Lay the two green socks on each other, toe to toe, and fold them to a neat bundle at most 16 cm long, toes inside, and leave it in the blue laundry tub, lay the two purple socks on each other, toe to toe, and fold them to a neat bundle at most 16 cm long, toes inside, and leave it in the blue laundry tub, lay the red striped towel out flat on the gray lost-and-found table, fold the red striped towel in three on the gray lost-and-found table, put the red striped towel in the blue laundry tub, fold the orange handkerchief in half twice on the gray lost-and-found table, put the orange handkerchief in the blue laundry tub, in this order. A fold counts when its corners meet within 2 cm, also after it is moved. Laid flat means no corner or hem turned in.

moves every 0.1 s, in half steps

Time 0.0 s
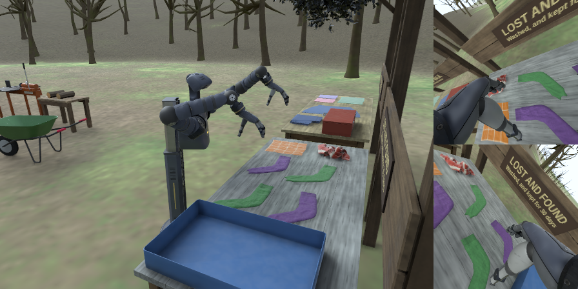C521 R542620599500600500600500494096t515488623i521606624m504606625r487607622l472604602e441589582 L593601690500600500400500506096t515512623i521394624m504394625r487393622l472396602e543585761

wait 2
Li501500500r500511501l500502501
Li502500500m501500500r500542494l502524507
Li502500500m502500500r502564467l506554496
Lr503551448l507561468
Ll504538454
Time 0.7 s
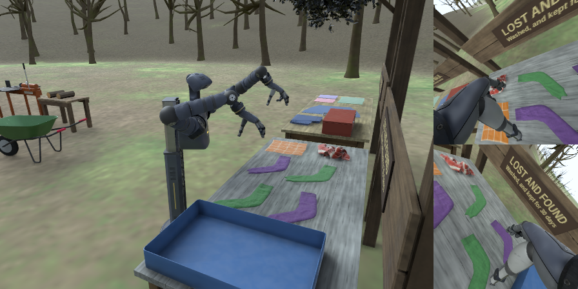C521 R542620599500600500600500494096t515488623i521606624m504606625r487607622l472604602e441589582 L593601690500600500400500506096t515512623i523394624m506394625r489457591l477450598e543585761

Ll502511463
Ll500500484
Lr500500495l501500494
Ll500500498
Ri501500500r500489501l500498501 Lr500499497
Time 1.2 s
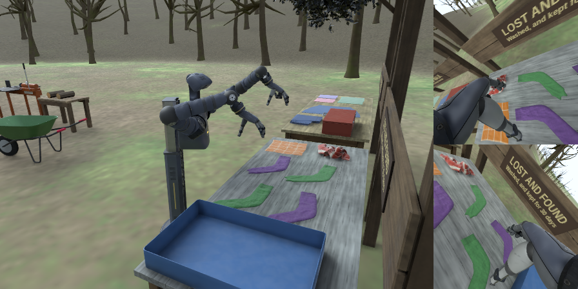C521 R542620599500600500600500494096t515488623i521606624m504606625r487607622l472604602e441589582 L593601690500600500400500506096t515512623i523394624m506394625r490460567l479461560e543585761

Ri502500500m501500500r500458494l502476507
Ri502500500m502500500r502437467l506446496
Rm502500500r503449447l507439468
Rr502476456l505461455
Rr501496479l501489465
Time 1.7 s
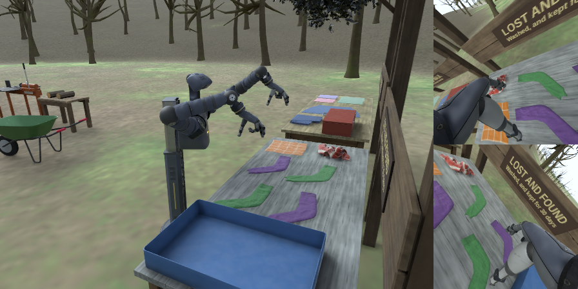C521 R542620599500600500600500494096t515488623i523606624m506606625r490540581l478542587e441589582 L593601690500600500400500506096t515512623i523394624m506394625r490459567l479461560e543585761

Rl500501483
Rr500500498
Rr500501496l501500497 B502500496
B508500487
Rr500500498 B517500473
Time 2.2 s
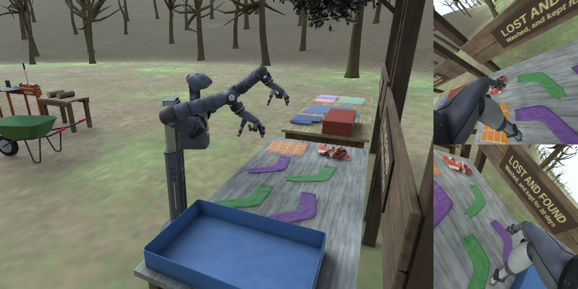C521 R541620598500600500600500492096t515488623i523606624m506606625r490540567l479539560e440589582 L593600688500600500400500508096t515512623i523394624m506394625r490459567l479461560e545585760

R503502497r500500499 L505502496 B525499460
B532499448
B537498440
R499502498 B541497433
R497500499 L498500496 B544497429
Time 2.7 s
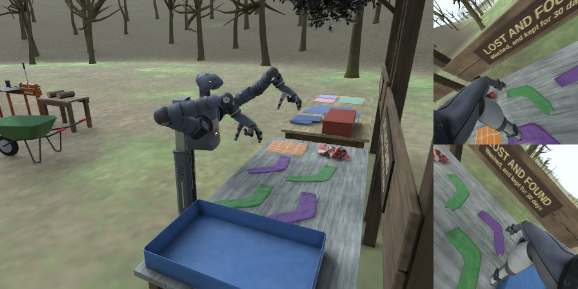C521 R534620579500600500596500472096t515488623i523606624m506606625r490540566l479539560e432590584 L604601656500600500404500528096t515512623i523394624m506394625r490459567l479461560e571585736

B546497428
B545497428
B543497430
B540497436
B535498444
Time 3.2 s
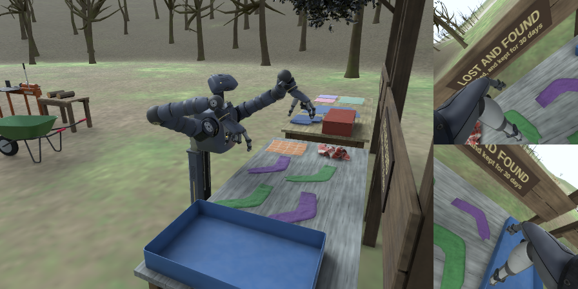C521 R521621558500600500586500449096t515488623i523606624m506606625r490540566l479539560e423590589 L608601615500600500414500551096t515512623i523394624m506394625r490459567l479461560e597585698

L497498503 B529498455
B522499466
R500498504 L501498506 B514499479
R502498504 B506499491
L499498507
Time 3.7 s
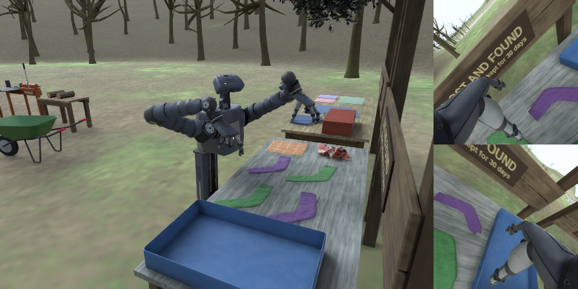C521 R513621548500600500578500438096t515488623i523606624m506606625r490540566l479539560e420590591 L607601592500600500422500562096t515512623i523394624m506394625r490459567l479461560e606585680

hold
hold
hold
R502500499
hold
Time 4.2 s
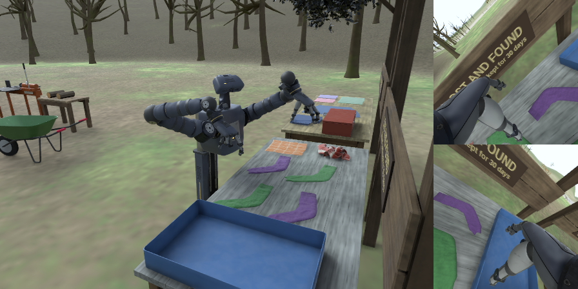C521 R512621548500600500578500438096t515488623i523606624m506606625r490540566l479539560e420589591 L606601593500600500422500562096t515512623i523394624m506394625r490459567l479461560e606585680

hold
Rt500503501i500494501m500497500 L507510512500504500500t500497501i501506501m500503500 B500500500
Rt500511501i500485501m500488500 L518522521500510500500t500489501i501515501m500512500
Rt500512501i501486501m500488500 L535538535501520497500t500488501i500514501m500512500
Rt500512500i501489500m500488500 L547550549501526497500t500488500i500511500m500512500
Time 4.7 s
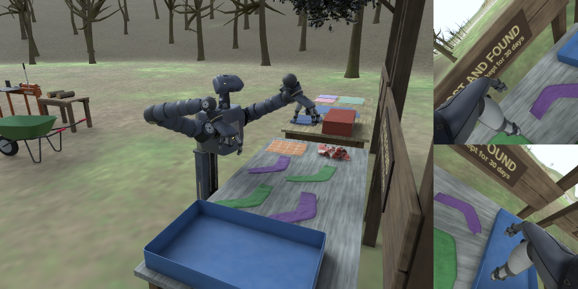C521 R512621548500600500578500438082t515497625i523592626m506596625r490540566l479539560e420589591 L610606597501600500427501568082t515503625i524408626m506404625r490459567l479461560e612589686

Rt500511500i500489500m500488500 L554560560502530499500t500489500i500511500m500512500
Rt500513500i500489500m500488500 L555562563502532499500t500487500i500511500m500512500
Rt500514500i500489500m500488500 L554564562501532497500t500486500i500511500m500512500e549554585
Rt500512500i500495500m500489500 L554564560501532497500t500488500i500505500m500511500e539552586
Rt500503500i500495500m500495500 L554564562502532499500t500497500i500505500m500505500
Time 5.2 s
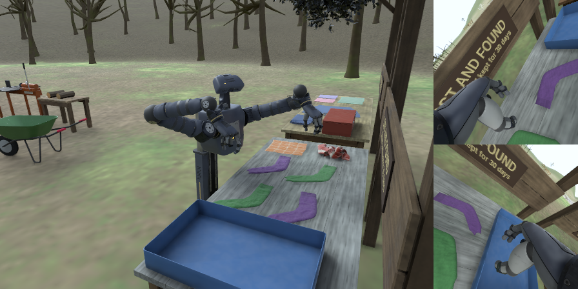C521 R512620548500600500578500438047t515516624i524577626m506579625r490540566l479539560e420589591 L625623614504600501450501587047t515484624i524423626m506421625r490459567l479461560e627604709

Rt500502500m500496500 L556564561502532499500t500498500m500504500
Rt500501500 L556562561501532497500r500500499
Rt501512498i499494499m500493498r500501498l500500498 L554564562501532497500t500489498i499506499m500506498r500500498l500500498
Rt500502500i500498500m500498500r500500499l500500499 L554564562500532496500t500498500i500502500m500501500r500500499l501500500
Ri500501500m500501500r500500501 L554562562500532496500i500499500
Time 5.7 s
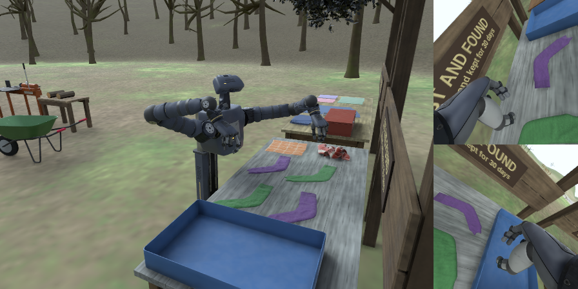C521 R512620548500600500578500438033t516523624i523571625m506572624r490540565l479539559e420590591 L641641631506600500479501598034t515477624i523429625m506428624r490459565l479461559e631620730

Rr500500501l500500501 L554564562501532497500r500500501l500500501e494536563
L554564562499532498500e492530558
L556564561499532498500
L556564561501532497500
L554562562500532496500
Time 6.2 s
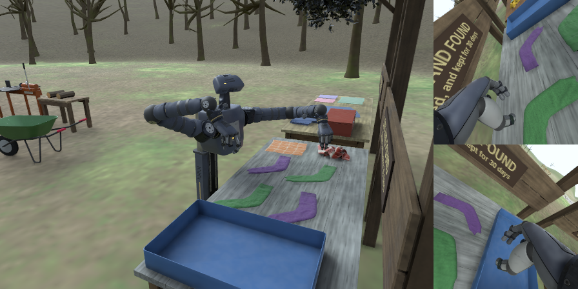C521 R512620548500600500578500438040t515519624i524574625m506575625r490540566l479539560e420589591 L656658648508600498509502600040t515481624i524426625m506426625r490460566l479461560e629630744

L554564562500532496500
L554564562498532496500
L554564562499532498500
L557564563499532498500
L556562559498532496500
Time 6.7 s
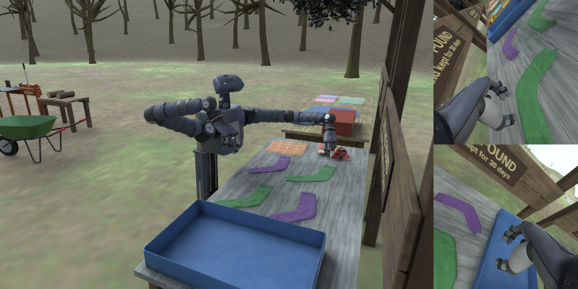C521 R512620548500600500578500438040t515519624i524574625m506575625r490540566l479539560e420589591 L671676665509599494539502592040t515481624i524426625m506426625r490460566l478461560e627637747

L552560556498532496500
L549556553498530496500e506510469
L537542541500522496500
L524526527501514497500
L510512513
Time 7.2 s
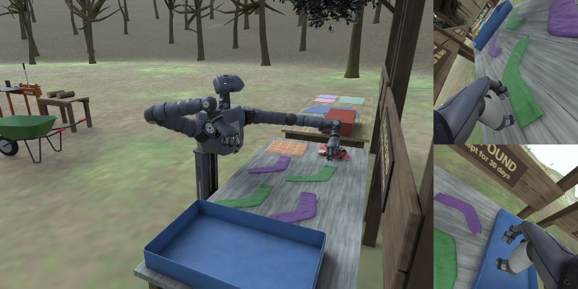C521 R512620548500600500578500438040t515519624i524574625m506575625r490540566l479539560e420589591 L683689678510599490559502581040t515481624i524426625m506426625r490460566l478461560e629640740

hold
hold
hold
hold
R501504497502500499500
R500508496503502497500
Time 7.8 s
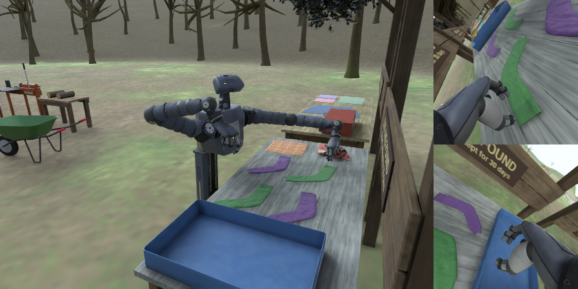C521 R512621548500600501578500438040t515519624i524574625m506575625r490540566l479539560e420590591 L683690678510599490559502581040t515481624i524426625m506426625r490460566l478461560e629641740

R501514493505502496500e498520486
R504520490507502495500e500530478
R506528484508502494500e500536474
R511532485509502492500e501544471
R515540485511502491500e504550468
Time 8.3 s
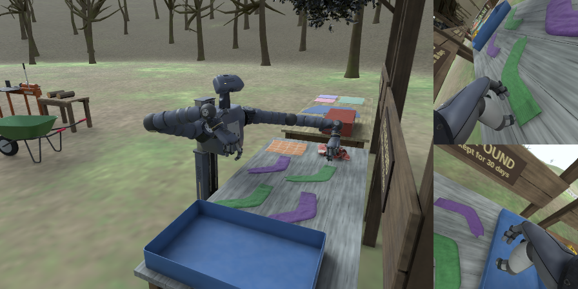C521 R515628545507599509577500436040t515519624i524574625m506575625r490540566l479539560e420598585 L683690678510599490559502581040t515481624i524426625m506426625r490460566l478461560e629640740

R521546487512502493500e510560461
R530552489514502492500e515562459
R540556492516500491500e524568455
R550560496517498493500e532574452
R560564503517496493500e542570452
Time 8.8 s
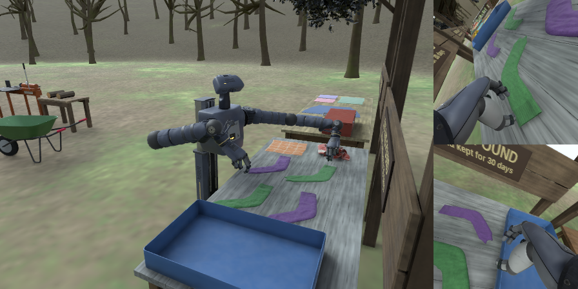C521 R526643543514596523577504436040t515519624i524574625m506575625r490540566l479539560e425616573 L683690678510599490559502581040t515481624i524426625m506426625r490460566l478461560e629641740

R570566511517496493500
R581562522516494496500e562574452
R593560534514490496500e574570453
R601556544510488498500e587564459
R607552557508486499500e595558464
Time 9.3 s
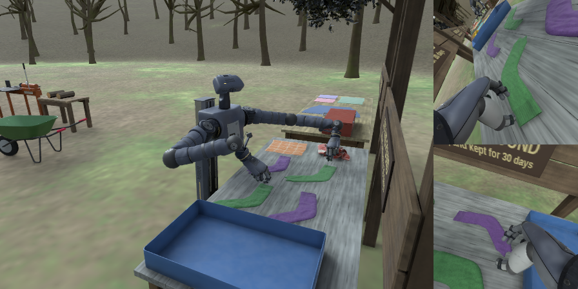C521 R548659551515592536582509443040t515519624i524574625m506575625r490540566l479539560e444636561 L683690678510599490559502581040t515481624i524426625m506426625r490460566l478461560e629641740

R610548569507484501500e604548469
R612538579504482500500e611540475
R612530589500482500500e612530483
R608526600496482502500e618522491
R600520607494480502500e621512498
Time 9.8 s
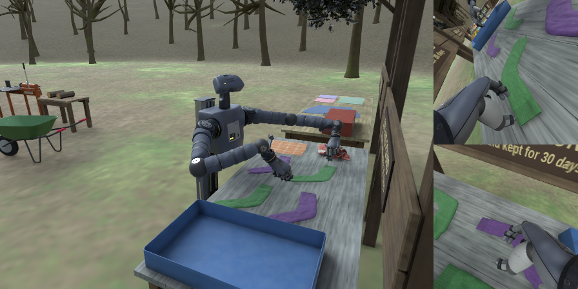C521 R581670577506591541591512460040t515519624i524574625m506575625r490540566l479539560e476646555 L683690678510599490559502581040t515481624i524426625m506426625r490460566l478461560e629640740

R593516612490478502500e620502506
R585512614487480501500e614494512
R575508614485480500500e609492521
R563504612484480498500e603488528
R555504609483482496500e596480531
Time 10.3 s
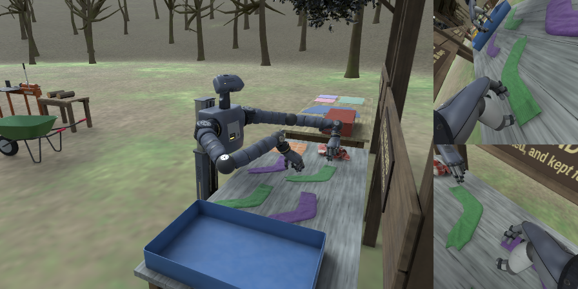C521 R602673608498596529597509478040t515519624i524574625m506575625r490540566l479539560e508644560 L683690678510599490559502581040t515481624i524426625m506426625r490460566l478461560e629640740

R546504602481482497500e588474534 L500500500
R538502595481482497500e582476539
R531502587481484495500e571476539
R523504579482486494500e562474539
R519502570484488494500e552476536
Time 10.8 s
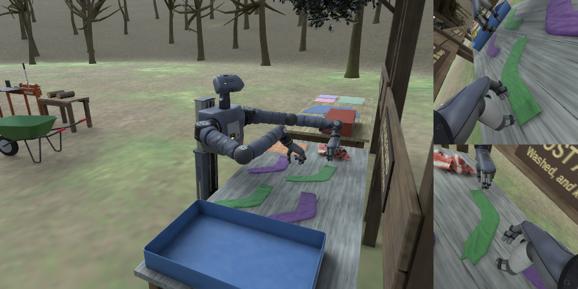C521 R610674630498599512600503491040t515519624i524574625m506575625r490540566l479539560e529637570 L683690678510599490559502581040t515481624i524426625m506426625r490460566l478461560e629640740

R514502559487490495500e545480535
R510502548488492497500e537480530
R508502538490492496500e528486525
R506502530492494497500e518492516
R502502521497496497500e511496511
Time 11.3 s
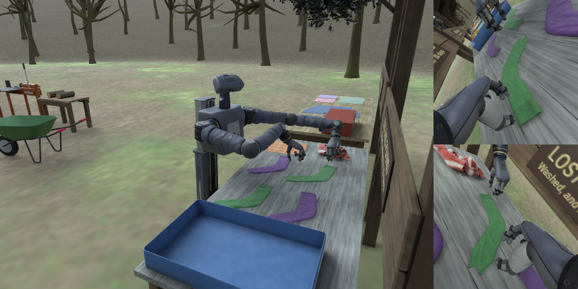C521 R613675643501600500600499499040t515519624i524574625m506575625r490540566l479539560e538633578 L683690678510599490559502581040t515481624i524426625m506426625r490460566l478461560e629640740

hold
hold
R500498500
hold
hold
R500514500
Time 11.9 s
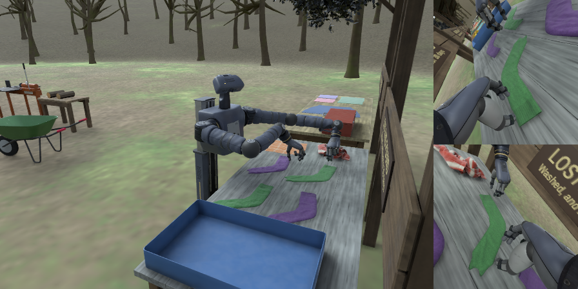C521 R614675644502600500600498499040t515519624i524574625m506575625r490540566l479539560e539633579 L683690678510599490559502581040t515481624i524426625m506426625r490460566l478461560e629640740

R499530498498500501500
R497550499
R498562501
R500554500
R500536500
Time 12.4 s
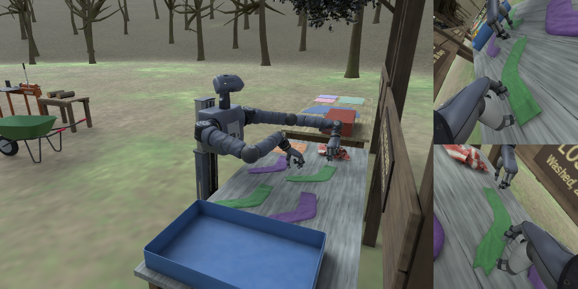C521 R613687643501600500600499500040t515519624i524574625m506575625r490540566l479539560e538640579 L683690678510599490559502581040t515481624i524426625m506426625r490460566l478461560e629640740

R498518501
hold
hold
hold
R499512498e500500500 L500512500
R499526498 L500526500
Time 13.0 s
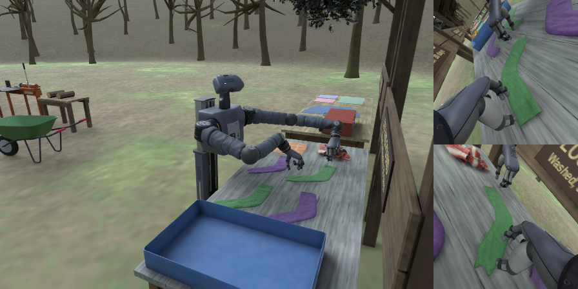C521 R613691644502600500600498499040t515519624i524574625m506575625r490540566l479539560e538641579 L683691678510599490559502581040t515481624i524426625m506426625r490460566l478461560e629641740

R499538498 L498540501
R497548499 L498548501
R497552499 L500550500
R497548499 L498548501
R497536499 L498538501
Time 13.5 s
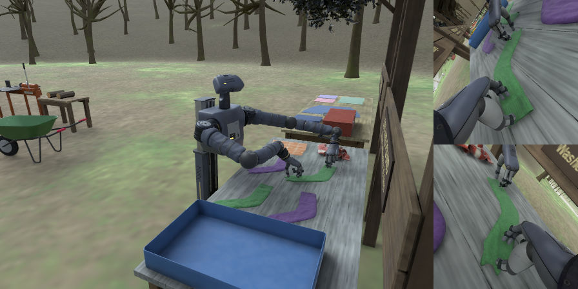C521 R613703643501600500600499499040t515519624i524574625m506575625r490540566l479539560e537649580 L683703678510599490559502581040t515481624i524426625m506426625r490460566l478461560e628646738

R498526501 L500526500
R500516500e501502502 L500516500
R500516500 L500518500
R502518499 L502520499
R502520499 L503522501
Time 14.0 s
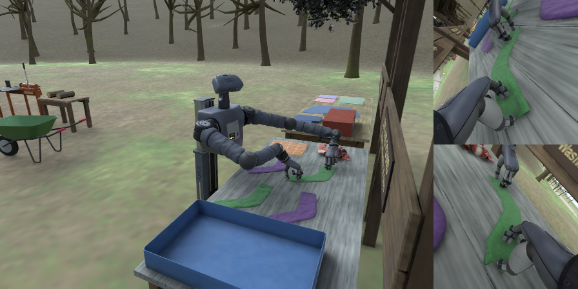C521 R613706643502600500600498499040t514520624i524574625m506575625r490540566l479539560e537650581 L682706678510599490559502581040t514482624i523427625m506426625r490460566l478461560e628648737

Lt501498500
Rm501499501 Li501498501
R501520497
Rt502500501
hold
Rt501504500i500496500m500495500 Lt501495500i501503500m500504500
R502520499t501505500i500495500m500494500 L502522499t501494500i501504500m500505500
R504520498i500495500 L499522498m500505500
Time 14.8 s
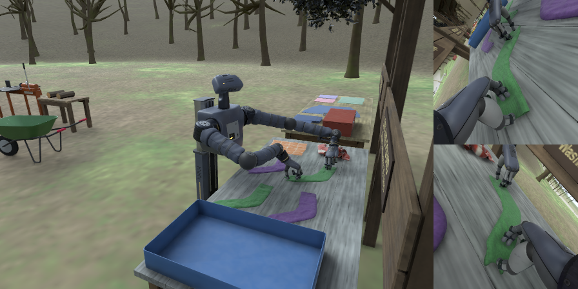C521 R613706643502600500600498500035t514520624i524571625m507570625r490540566l479539560e537650581 L682706678510599489559503581034t514479624i524429625m506430625r490460566l478461560e628648737

R507518497t501500500i500495500m500495500 L499520498t501495500i500504500m500505500
R510518498i500495500m500495500 L499520498t501495500i500504500m500505500
R510518498i500495500m500495500 L499518498m500505500
R507516497i500495500m500495500 L498518496t501495500i500503501m500505500
R507516497t501502500i500495500m500495500 L498516496t501495500i500503501m500505500
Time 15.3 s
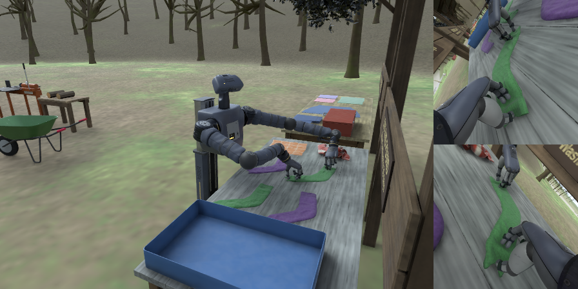C521 R614706643502600500600498500032t514517624i524565625m507563625r490540566l479539560e538650582 L681706677510599490559502581025t514475624i523434625m506436625r490460566l478461560e628648737

R507514497i500495500m500495500 L499516498t501494500i501503501m500505500
R507514497i500495500m500495500 L501514497t501495500i501504500m500505500
R508512499i500495500m499495500 L499514498t501495500i501504500m501505500
R508512499i500495500m499495500 L498514496t501495500i500504500m501505500
R506512498i500495500m500495500 L499512498t501495500i500503501m500505500
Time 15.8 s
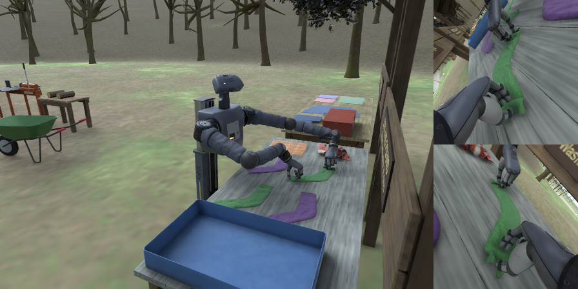C521 R616706643502600500600498500024t514516624i523556625m506555625r490540566l479539560e538649582 L680706675510599490559502581009t514467625i524441625m507445626r490460566l478461560e628648738

R506510498i500495500m500495500 L499512498t501494500i500503501m500506500
R508510499i500495500m500495500 L499512498t500494500i500504501m500506500
R508508499i500495500m500495500 L499510498t500494500i500505500m500506500
Ri500496499m500495500 L499510498t500493499i500505500
R504508498t501512499m500497499 Lt500494499i500506499
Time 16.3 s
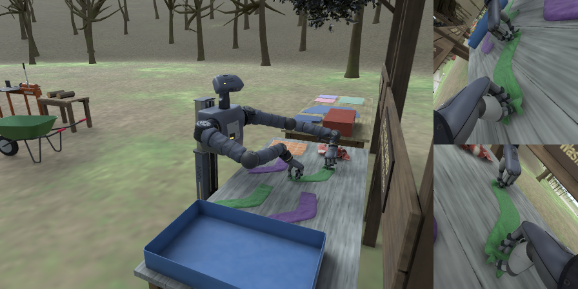C521 R617706643502600500600498500015t514517624i523547625m506548625r490540566l479539560e539649583 L680705674510599490559502581001t515465626i524448626m507450627r490460566l478461560e628648738

R502506499t502528494i497492496m499491495r500500497l500500498 L501510502t500496499i500506499
R502500499t504540486i495486493m498486490l501500497 L501502502t501487496i499504498m499507496
R503488501t504536484i495484492m497484490r500500497 L499492503t503472489i497510495m498513492r500500497l501499498
R503468501t504533485i495483491r500500497l501501497 L498472501t505459480i495516492m497519488e503482512
R501452502i494484492r500500497 L497452499t506456476i495517491m497521486l501500497e505474511
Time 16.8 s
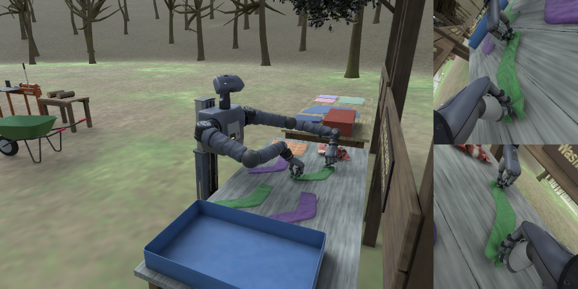C521 R618703643501600500600499499000t515532622i523545624m506544623r490540563l479539556e539648583 L680703674510599490559502581000t514464626i523452625m507451627r490459564l479460558e628646739

R501440502t505534485r500500497l500500498 L496440500r500500497l500500497
R501432502t505535484r500500497l500500498e507460495 L496432502
R501424502l500500498e506452493 L500424500r500500497l500500498
R500416500t505535484r500501497l500501498 L500418500r500500497l500499498
R500416500l500501498 L498416501l500499498
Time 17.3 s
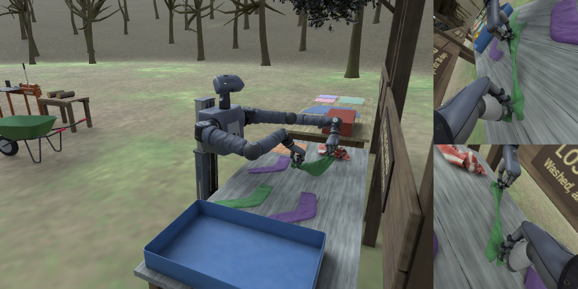C521 R618683644502600500600498499000t515533623i523545624m506544624r490540558l479540553e541637581 L679683674510599490559502581000t514463625i523451625m506450627r491460560l479460555e629639742

R500422500 L498422501r499499497l500499498
R500442500t505535483r499501499l500501499 L499442498l500499498
R500464500l500501499 L501462497l500499498
R500484500r500501499 L502482499r500499499
Rr500502499 L500496500r500499499
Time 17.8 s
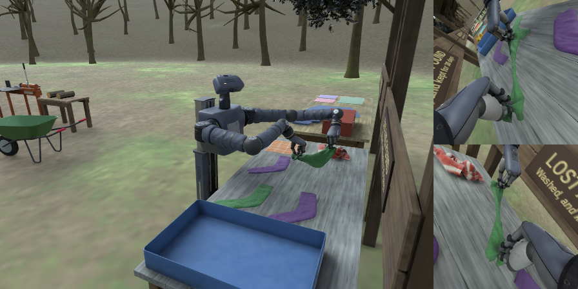C521 R618669644502600500600498499000t515533623i523545624m506544624r490542556l478542551e542630581 L679669674510599490559502581000t514463625i523451625m506450627r490458557l478458552e630634741

R500500500 Ll500500499
Lr500499499
hold
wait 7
B497500500
B486500500
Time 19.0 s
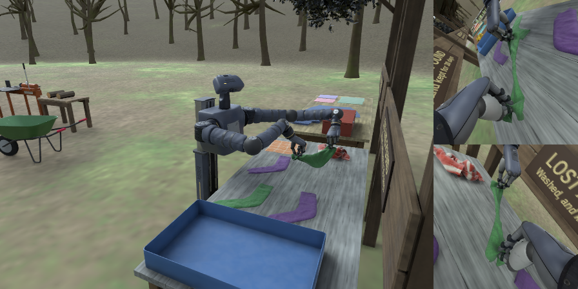C521 R618669644501600500600499499000t515533623i523545624m506545624r490543556l478542551e542630582 L679670674510599490559502581000t514463625i523451625m506450627r490457556l478458551e629634741

B472500500
B465500500
B468500500
B482500500
hold
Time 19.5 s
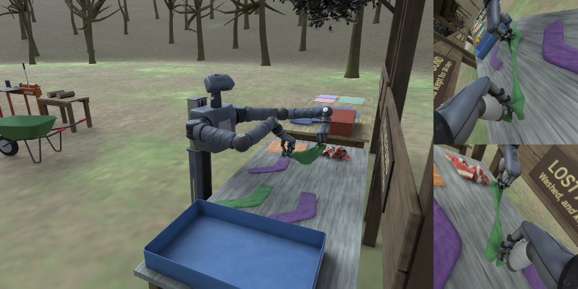C521 R605668654502600499600498500000t515533623i523545624m506545624r490543556l478542551e530630591 L666668685511599490559502581000t514463625i523451625m506450627r490457556l478458551e618634751

hold
hold
hold
hold
hold
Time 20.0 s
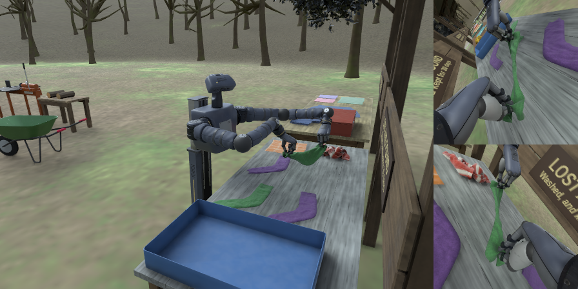C521 R607669653502600500600498500000t515533623i523545624m506545624r490543556l478542551e530630591 L667669684510599490559502581000t514463625i523452625m506450627r490457556l478458551e618634750

hold
hold
hold
hold
hold
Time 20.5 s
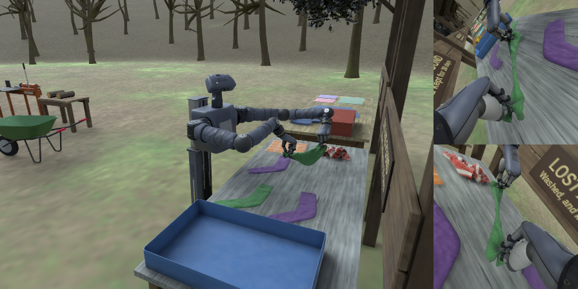C521 R607669653502600500600498500000t515533623i523545624m506545624r490543556l478542551e530630591 L667669683510599490559502581000t514463625i523452625m506450627r490457556l478458551e618634750

hold
R489502489 L489502489
R473500477 L474500479
R453500457500498500500 L453500461501498502500
R436502442 L435502445
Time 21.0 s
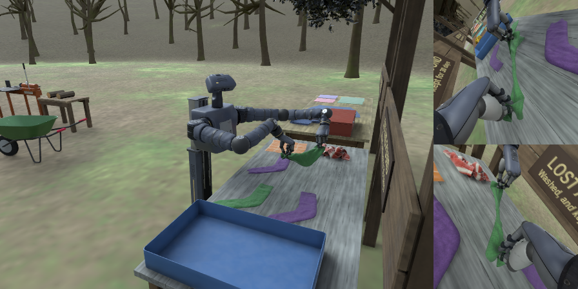C521 R602669648502600499600498500000t515533623i523545624m506545624r490543556l478542551e525631585 L662670679509599491559502581000t514463625i523452625m506450627r490457556l478458551e618635752

R428504433500498500500 L428502437501498502500
R425504430500496500500e413502439 L425502436502496504500e501504497
R425504430e406500442 L424502434e502502490
R425504430501498502500e402502448 L422504435501498502500e504502483
R423504431501498502500e397502457 L422504435502498504500
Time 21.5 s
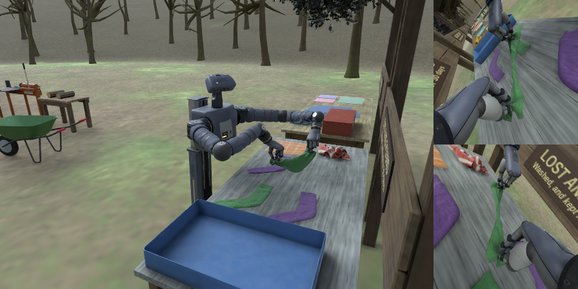C521 R581671629502600500600498502000t515533623i523545624m506545624r490543556l478542551e501632569 L641671661508599492557502582000t514463625i523452625m506450627r490457556l478458551e618637750

R423504431e391502464 L424502434502498504500
R425504430501496502500e389500473 L424502434501498502500t507457477
R425504430e380498479 L425504436501496502500
R425502430500498500500 L422504435502496504500
R425502430500498500500 L422504435502498504500
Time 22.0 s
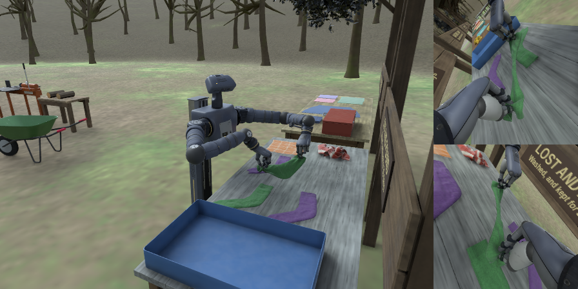C521 R560672609502600500600498505000t515533623i523545624m506545624r490543556l478542551e468632562 L620672643505600495554502584000t514463625i523451625m506450627r490457556l478458551e619638740

R425504430500496500500 L424504434501498502500
R425506430 L424504434501498502500
R423504433501498502500 L425502436501498502500e498494438
R423504433501496502500 L425502436501498502500e495492437
R425504430 L425504436502498504500e491496434
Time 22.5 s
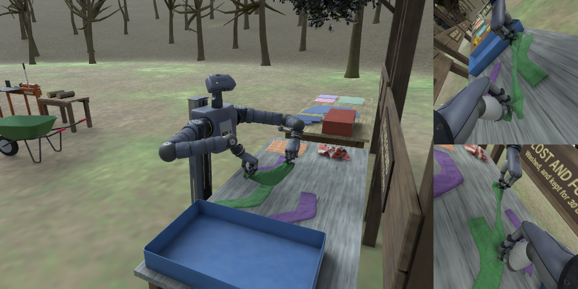C521 R539673590502600500600498508000t515533623i523545624m506545624r490543556l478542551e436629568 L599673624503600496553502585000t514463625i523451625m506450627r490457556l478458551e619638723

R425504430 L424506434502498504500
R425504430498498501500 L424502434501496502500
R425504430498496501500 L425504436501496502500
R428502433501496502500 L428502439501498502500
R435502439 L434502443501498502500
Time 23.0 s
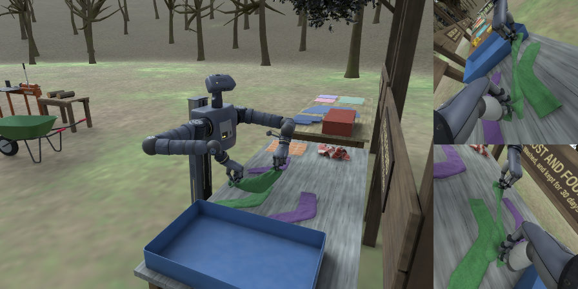C521 R518674571502600500599498510000t515533623i523545624m506545624r490543556l478542551e416625580 L578674606500600498551501586000t514463625i523452625m506450627r490457556l478458551e614638702

R450504454500498500500 L449504457
R468502470 L467502473e486496471
R486500487498498501500e492502506 L486500488e495492487
hold
hold
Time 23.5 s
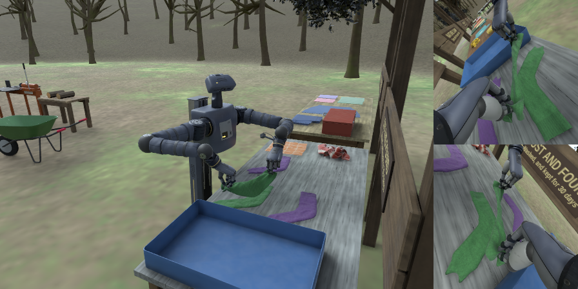C521 R510674563502600500599498511000t515533623i523545624m506545624r490543556l478542551e411625584 L570674599500600499550501587000t514463625i523452625m506450627r490457556l478458551e610637694

hold
hold
L501500502501500502500
L501500502
hold
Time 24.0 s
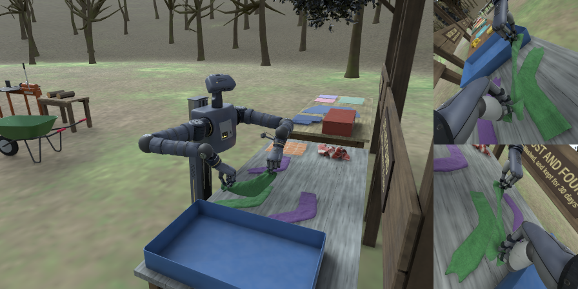C521 R510674563502600500599498511000t515533623i523545624m506545624r490543556l478542551e411625584 L570674600499600499550502587000t514463625i523452625m506450627r490457556l478458551e610637694

hold
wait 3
R499510503 L498510501
R497522503 L497522503
R496540506 L496540506
R495554509 L495554509
